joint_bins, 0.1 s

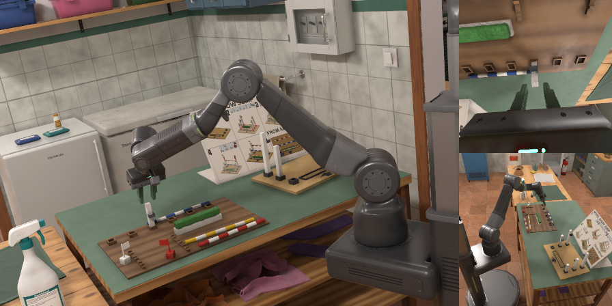R joints -29 54 58 -24 54 62, 740 224 125, 39 -16 -91, 37 93 0, 31. Torso joints 470. Base. Camera -603 1297 763, 64 -71 -30, -77 -62 -16

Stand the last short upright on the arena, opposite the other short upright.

128 130 128 128 127 128 72 128 128 128 128
